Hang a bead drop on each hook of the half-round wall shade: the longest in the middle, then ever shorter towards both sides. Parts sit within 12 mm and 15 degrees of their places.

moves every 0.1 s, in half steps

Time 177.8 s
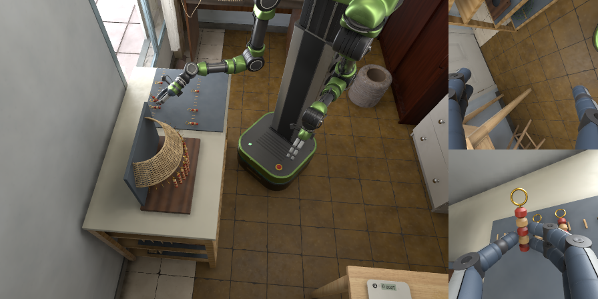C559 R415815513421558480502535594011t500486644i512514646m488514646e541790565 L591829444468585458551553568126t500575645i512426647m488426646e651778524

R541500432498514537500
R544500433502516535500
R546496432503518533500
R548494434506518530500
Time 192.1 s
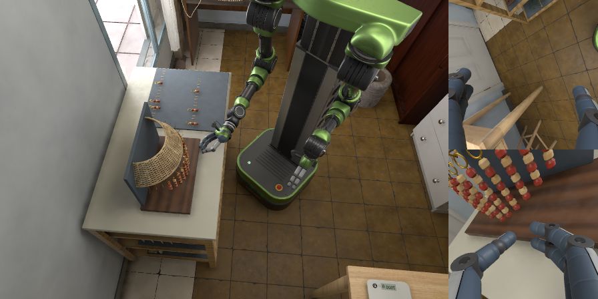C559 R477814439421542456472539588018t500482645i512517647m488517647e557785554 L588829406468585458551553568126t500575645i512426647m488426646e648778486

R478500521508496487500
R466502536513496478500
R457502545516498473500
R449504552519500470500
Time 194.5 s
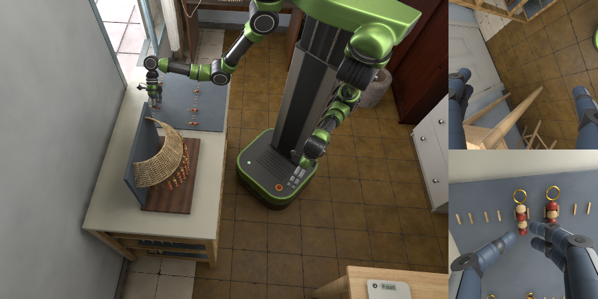C559 R411822516501600499509501600018t500482645i512517647m488517647e498778530 L587829406468585458551553568126t500575645i512426647m488426646e648778486

hold
hold
hold
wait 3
R502508499501500502500
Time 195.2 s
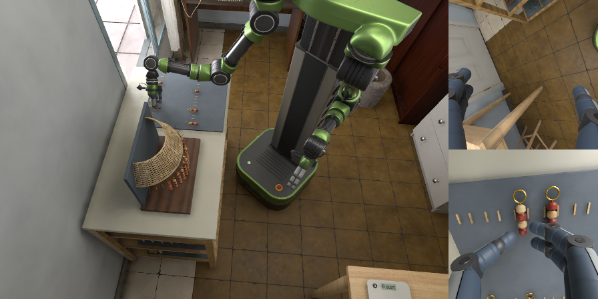C559 R411822516500600499509501600018t500482645i512517647m488517647e498778530 L587829406468585458551553568126t500575645i512426647m488426646e648778486

R501518497
R501526497
R502526499
R503522501
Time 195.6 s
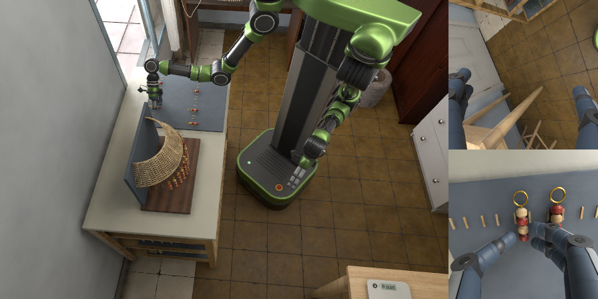C559 R411827515500600499509501600018t500482645i512517647m488517647e498779530 L587829406468585458551553568126t500575645i512426647m488426646e648778486

R503514501
R503506501
hold
hold
Rt500504500i500496500m500496500
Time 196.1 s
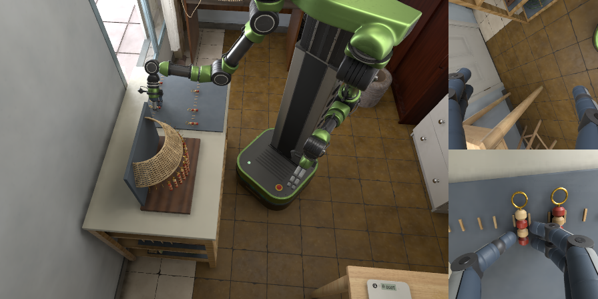C559 R411828516500600499509501600017t500482645i512517647m488517647e499779530 L587829406468585458551553568126t500575645i512426647m488426646e648778486

Rt500502499i500498499m500498499
Rt500505499i500496499m500495499
Rt500505499i500496499m500496499
Rt500504499
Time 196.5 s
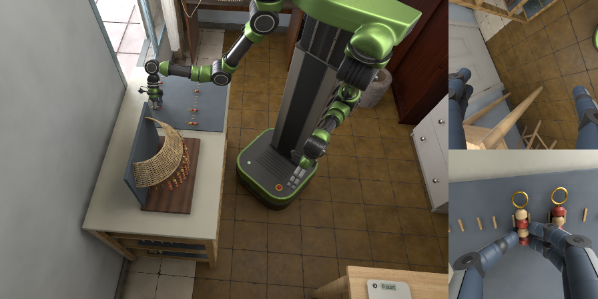C559 R411828516500600499509501600011t500486645i512514646m488514646e499779530 L587829406468585458551553568126t500575645i512426647m488426646e648778486

Ri500496499m500497499
Rt500503499i500495499m500496499
R502490495
R498484490
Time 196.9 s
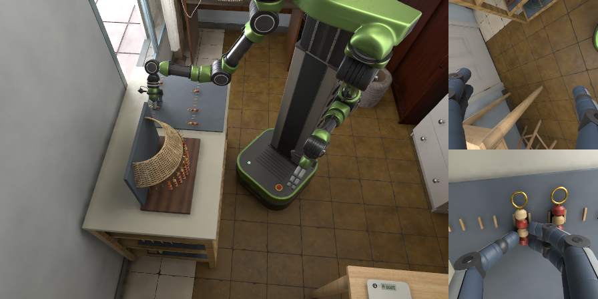C559 R411828515500600499509501600010t500486645i512514647m488513646e499779530 L587829406468585458551553568126t500575645i512426647m488426646e648778486

R481486488t500504499
R464494488
R468506493
R484516497
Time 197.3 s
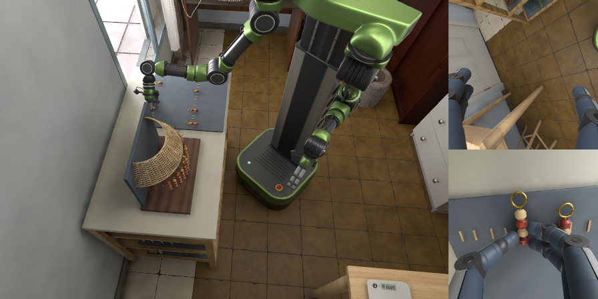C559 R406828513500600499509501600010t500486645i512513646m488513646e494776529 L587829406468585458551553568126t500575645i512426647m488426646e648778486

R498508501
R503490501
R504470501
R502454499
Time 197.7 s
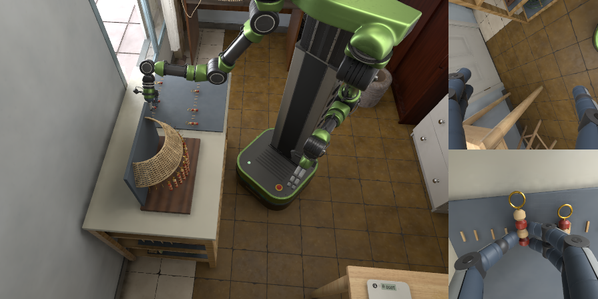C559 R406826513500600499509501600010t500486645i512513646m488513646e493776529 L587829406468585458551553568126t500575645i512426647m488426646e648778486

R502462499
R502478499
hold
hold
hold
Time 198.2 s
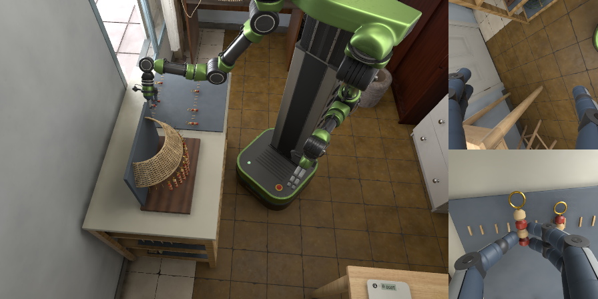C559 R406822513500600499509501600010t500486645i512513646m488513646e493776529 L587829406468585458551553568126t500575645i512426647m488426646e648778486

R510492492497494510500i500497499
R518486485490488520500t500503499
R525480476486484531500
R530478472482480534500i500498499m500497499
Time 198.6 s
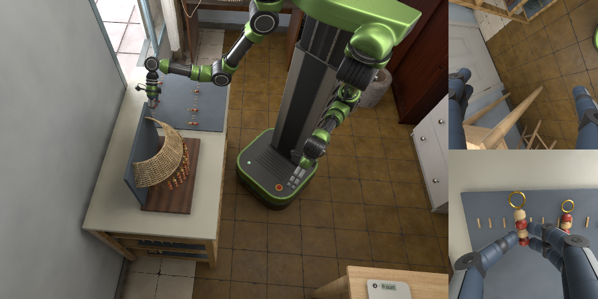C559 R408820510487599493501507600010t500486645i512513646m488513646e499779529 L587829406468585458551553568126t500575645i512426647m488426646e648778486

R533478467483478536500
R536478464483478536500
R539478460483478536500
R542478457483478536500t500502499
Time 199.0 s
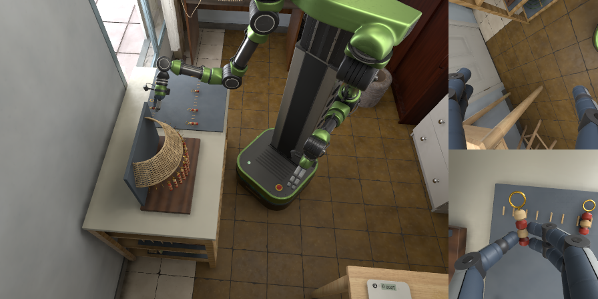C559 R414816503467592480484516597010t500486645i512513646m488513646e512785529 L587829406468585458551553568126t500575645i512426647m488426646e648778486

R546478456481480537500
R548478455481480537500
R550478455481478537500m500498499
R551478454483478536500
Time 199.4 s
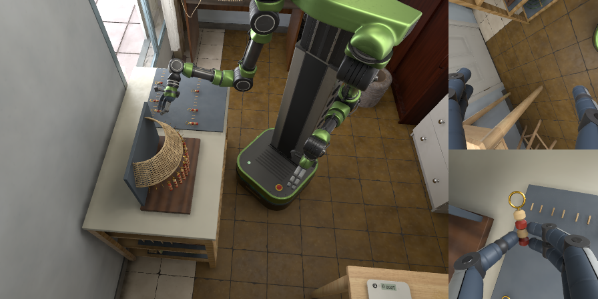C559 R422812495451579464467521592010t500486645i512513646m488513646e526788528 L588829406468585458551553568126t500575645i512426647m488426646e648778486

R555478451483480536500
R556478450481480537500
R558478449481480537500
R559476451482480538500
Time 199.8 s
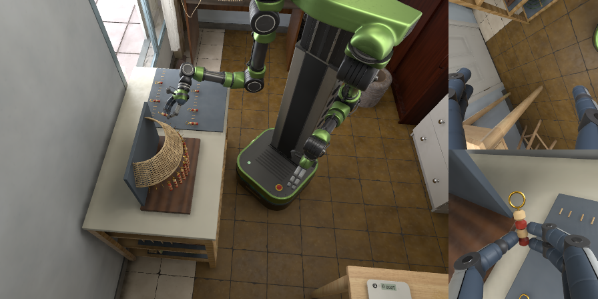C559 R432807485440562449451522585010t500486645i512513646m488513646e540790528 L588829406468585458551553568126t500575645i512426647m488426646e648778486

R558476449482480538500
R558478449482482538500
R558478449482482538500
R558478449482482538500
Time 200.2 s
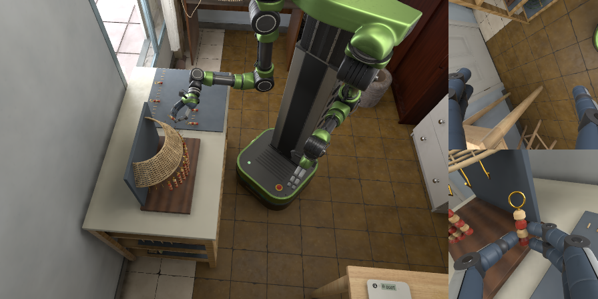C559 R442803475434540436437517576010t500486645i512513646m488513646e552789528 L588829406468585458551553568126t500575645i512426647m488426646e648778486

R554476449482482538500
R550478450482484538500
R544482452483486536500
R535486456486490531500
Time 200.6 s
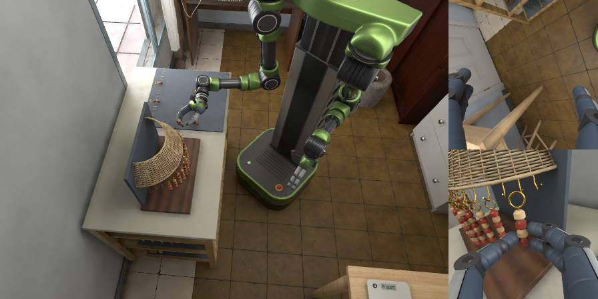C559 R451799466434517427427509568010t500486645i512513646m488513646e560788530 L588829406468585458551553568126t500575645i512426647m488426646e648778486

R521490471490494520500
R510494486495496510500
R503498497
hold
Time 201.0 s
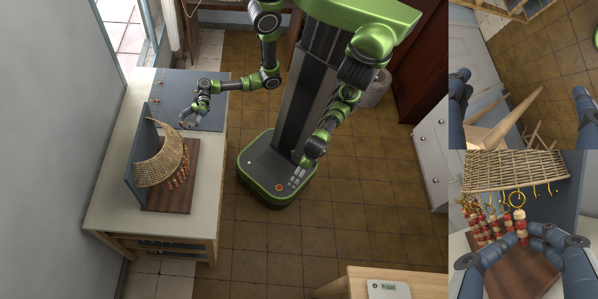C559 R453797463435510425425506566010t500486645i512513646m488513646e561788531 L588829406468585458551553568126t500575645i512426647m488426646e648778486

hold
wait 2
R498500501
hold
hold
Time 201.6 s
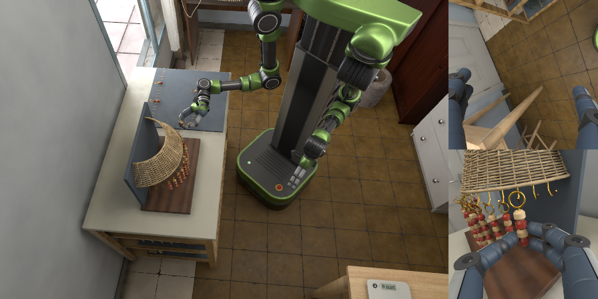C559 R453798463435511425425506566010t500486645i512513646m488513646e561788531 L588829406468585458551553568126t500575645i512426647m488426646e648778486

hold
R492500490
R484502480
R480504473
R480506473
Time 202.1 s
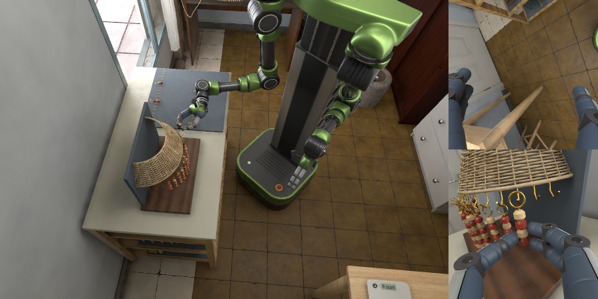C559 R450798460435511425425506566010t500486645i512513646m488513646e558788531 L588829406468585458551553568126t500575645i512426647m488426646e648778486

R480506475
R482508479
R486512484
R489512487
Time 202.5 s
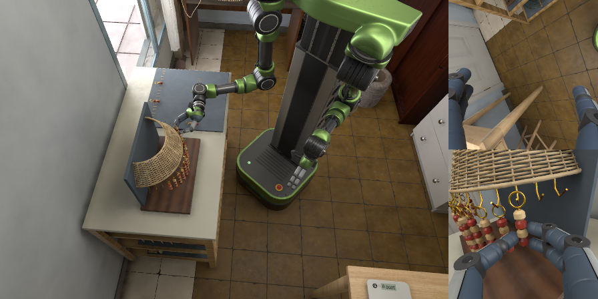C559 R447800456435510425425506566010t500486645i512513646m488513646e553789531 L588829406468585458551553568126t500575645i512426647m488426646e648778486

R492514490
R495512493
R497508497
hold
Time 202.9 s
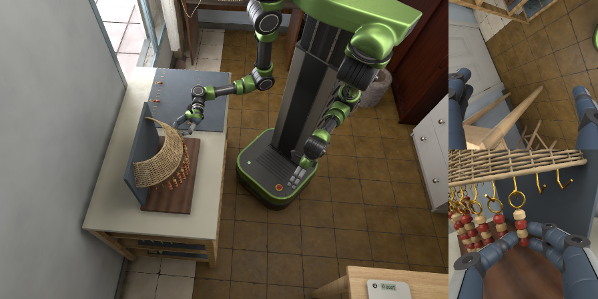C559 R445802455435511425425506566010t500486645i512513646m488513646e552789530 L588829406468585458551553568126t500575645i512426647m488426646e648778486

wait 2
R503500501t500501500i500499500m500499500
R506500504t500501500i500499500m500499500
R511500513t500498500i500502500m500502500
R519498523t500498500i500502500m500502500
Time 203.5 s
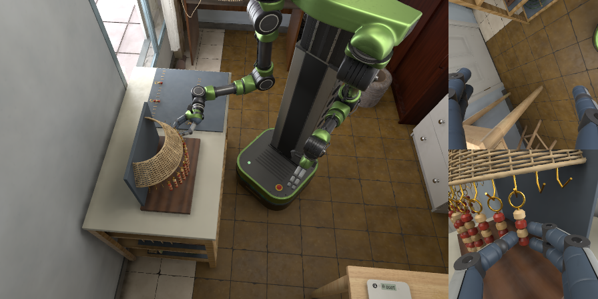C559 R446802455435511425425506566012t500485645i512513646m488514646e552789531 L588829406468585458551553568126t500575645i512426647m488426646e648778486

R533498537
R543498548i500502500
R530498553504500494500t500499500m500501500
R512498551510500486500t500499500i500502500m500501500
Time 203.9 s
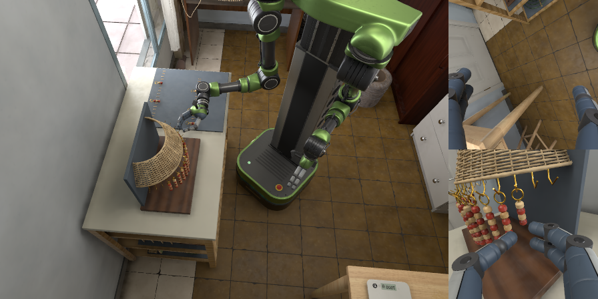C559 R452802463435512425425506566015t500483645i512516646m488516646e560788531 L588829406468585458551553568126t500575645i512426647m488426646e648778486

R494498547513500476500t500499500
R488500543517504470500m500501500
R487502541519508465500t500499500
R493504539521512465500
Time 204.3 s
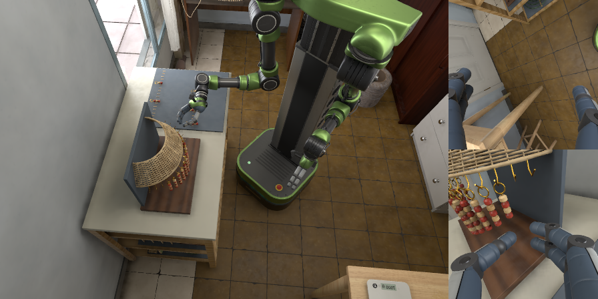C559 R450803471437530428428512568017t500482645i512517646m488516646e559788529 L588829406468585458551553568126t500575645i512426647m488426646e648778486

R498504535521514463500
R501506532521516463500
R505510530521518465500
R506512528521520465500
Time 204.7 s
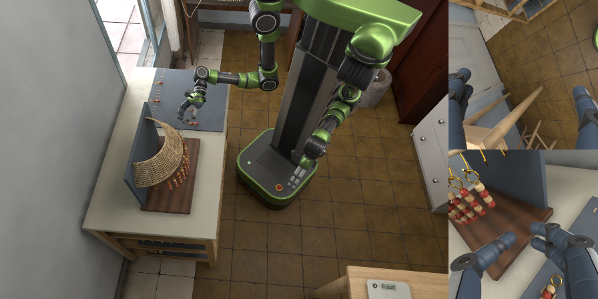C559 R450805478440553440438518577018t500482645i512517646m488517646e558788529 L588829406468585458551553568126t500575645i512426647m488426646e648778486

R509514524519522465500
R511516524519522465500
R514518521519522463500
R516520520517522464500
